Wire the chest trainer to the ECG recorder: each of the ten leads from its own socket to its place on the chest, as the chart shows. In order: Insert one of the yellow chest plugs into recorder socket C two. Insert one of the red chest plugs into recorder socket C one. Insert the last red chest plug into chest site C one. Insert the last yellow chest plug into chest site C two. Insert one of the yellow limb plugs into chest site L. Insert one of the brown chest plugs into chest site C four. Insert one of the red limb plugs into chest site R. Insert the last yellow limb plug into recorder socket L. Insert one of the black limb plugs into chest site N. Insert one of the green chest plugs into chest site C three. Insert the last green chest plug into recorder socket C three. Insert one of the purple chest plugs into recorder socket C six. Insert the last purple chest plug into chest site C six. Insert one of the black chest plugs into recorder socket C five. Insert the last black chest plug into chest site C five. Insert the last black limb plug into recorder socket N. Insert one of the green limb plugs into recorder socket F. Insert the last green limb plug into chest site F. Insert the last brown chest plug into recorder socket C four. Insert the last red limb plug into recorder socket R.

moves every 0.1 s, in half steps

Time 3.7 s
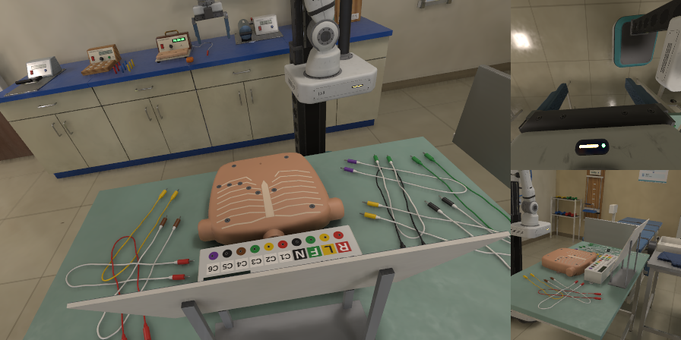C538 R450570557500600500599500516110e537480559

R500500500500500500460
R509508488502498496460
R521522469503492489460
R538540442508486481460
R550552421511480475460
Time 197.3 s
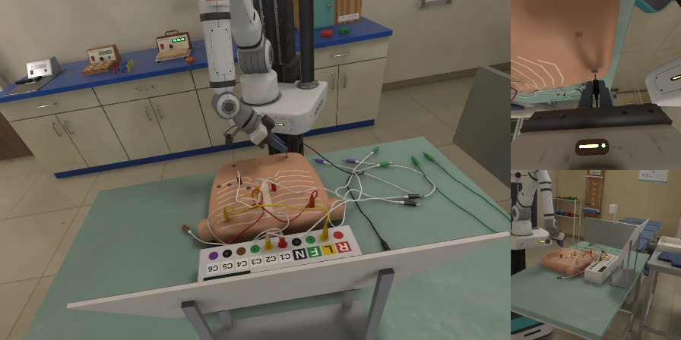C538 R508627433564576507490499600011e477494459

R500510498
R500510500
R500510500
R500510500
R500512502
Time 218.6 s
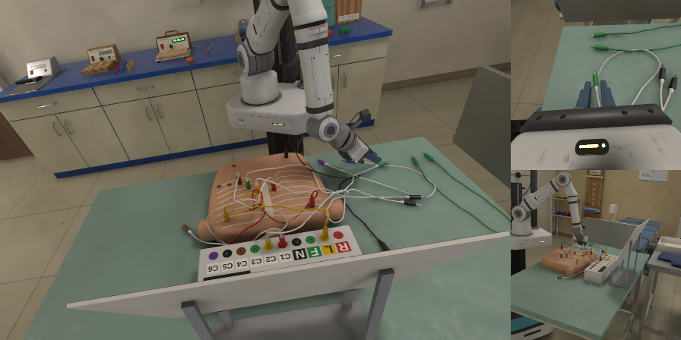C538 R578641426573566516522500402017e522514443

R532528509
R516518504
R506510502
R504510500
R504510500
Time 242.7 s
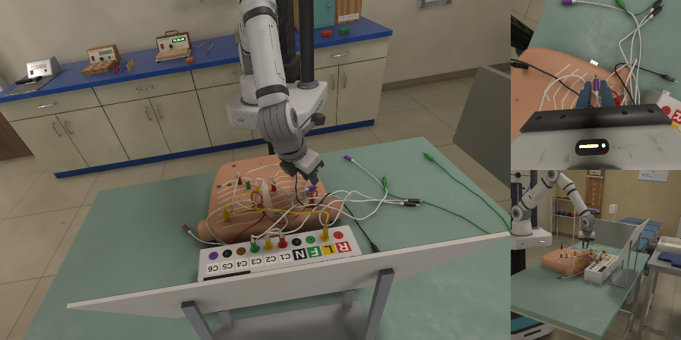C538 R523627392533591525561500420017e497506443

R506526504502498498500
R500514500
R498510500
R498510498
R498508498
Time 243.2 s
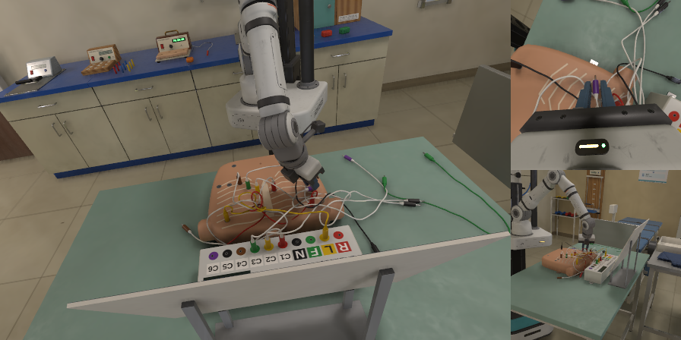C538 R523630392533591526561500421017e497509440

R498506498
R498506500
R498504500
hold
hold
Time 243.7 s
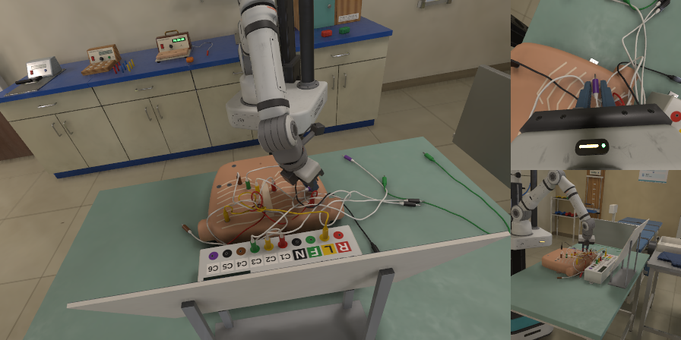C538 R522631392533591526561500421017e497510439

R500500500
hold
hold
R500500500500500500483
hold
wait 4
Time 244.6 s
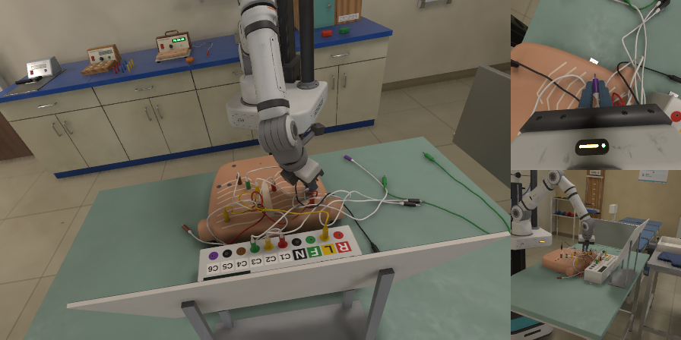C538 R522632392533591526561500421011e497510439

hold
hold
R500476500
R500448500
R500412500
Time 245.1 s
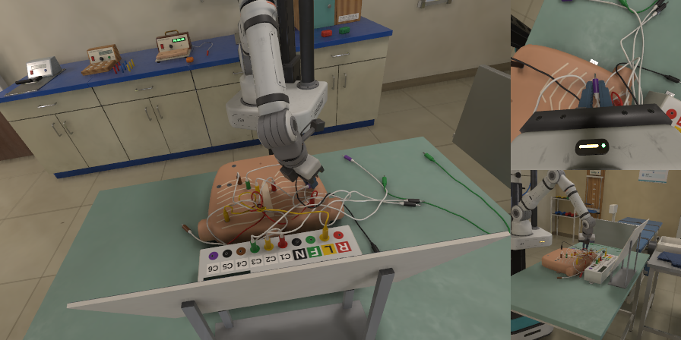C538 R522627392533591526561500421011e497507442

R496392498498500498500
R480392487490494492500
R461412473478488487500
R441444456464482483500
R429470446454476485500
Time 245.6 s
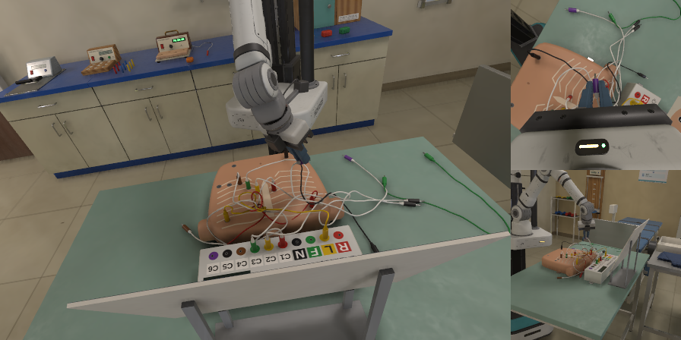C538 R515604387539591515566484427011e491497454

R420486442450474489500
R420490440448474495500
R420492440446474501500
R420492442446472505500
R418494442448472511500
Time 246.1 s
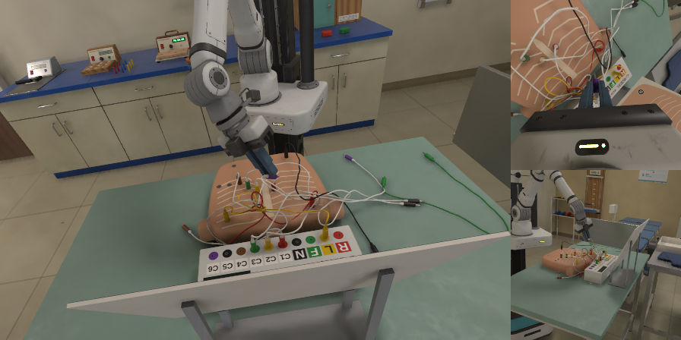C538 R495601371543589483579454459010e481496456

R418494440448472517500
R422494442451472523500
R425492444453472529500
R427492444455472533500
R427492444459472537500
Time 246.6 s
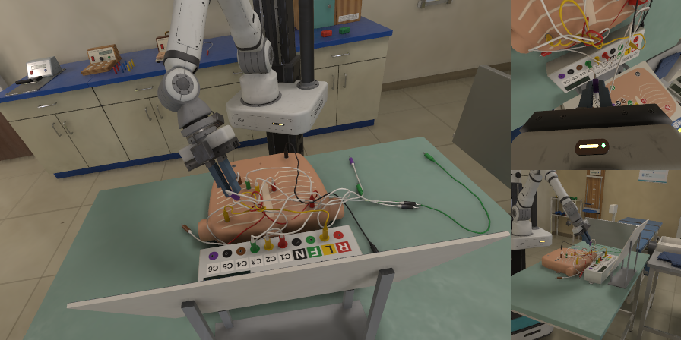C538 R475600356533583456593463500010e475497456

R431496446461472539500
R435502450465474541500
R447526459473478535500
R461552469481484529500
R478582483490492516500
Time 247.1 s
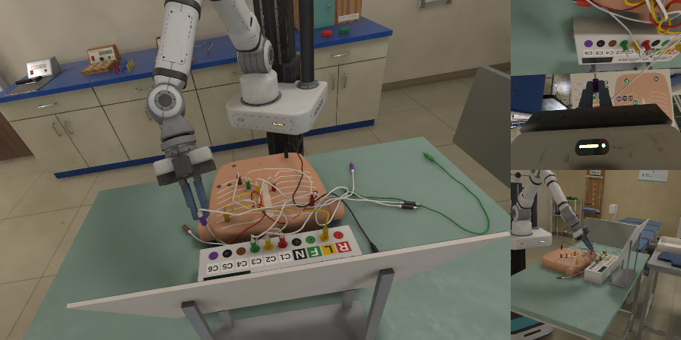C538 R461603346521578440597494525010e470502450

R492598494496498506500
R500590500
R500566502
R502534502
hold
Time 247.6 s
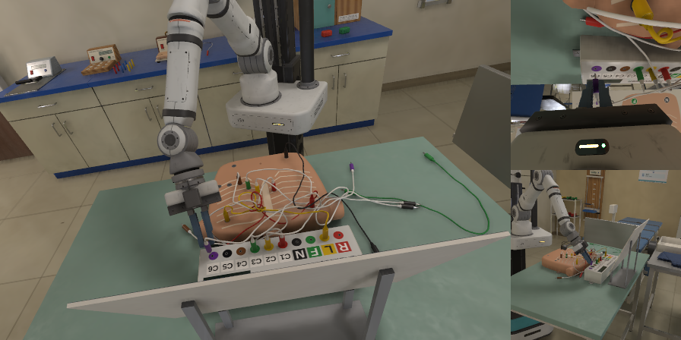C538 R459623344518577438596499527010e468511442

hold
hold
hold
hold
hold
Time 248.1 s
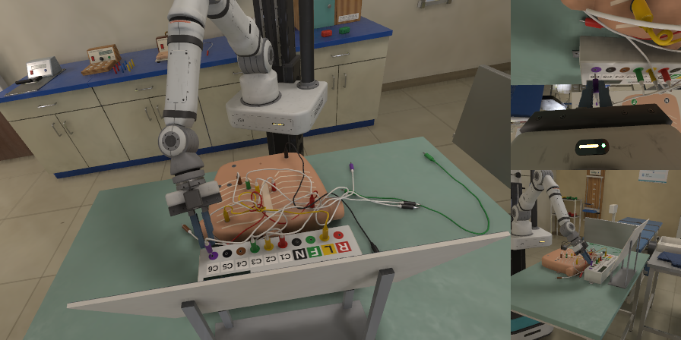C538 R460623344518577438596499527010e468511441

hold
hold
R500500500
R500504500
R500506500
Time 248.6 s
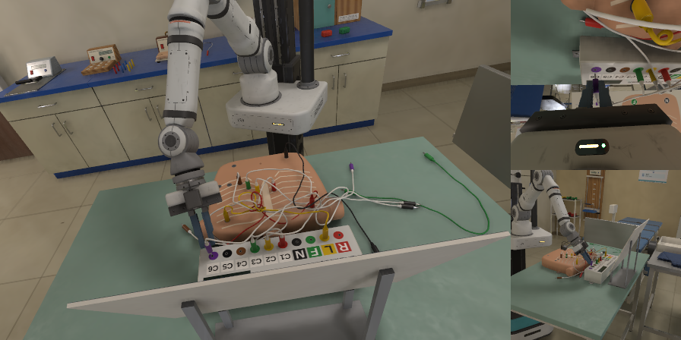C538 R460624344518577438596499527010e468511441

R500508500
R500506502
R500506502
R500504502
R500504500
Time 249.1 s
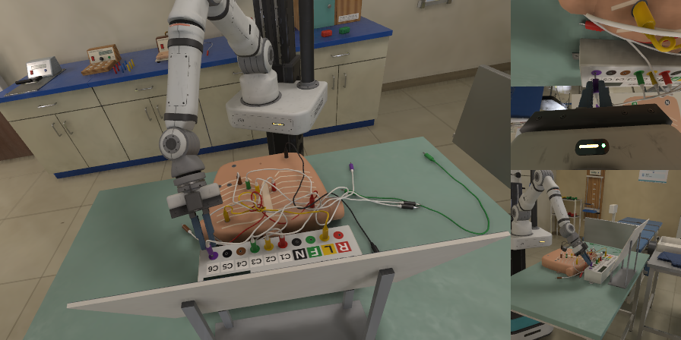C538 R460625344518576438596499527010e467512441

R500504500
R500504500
hold
R500502500
hold
hold
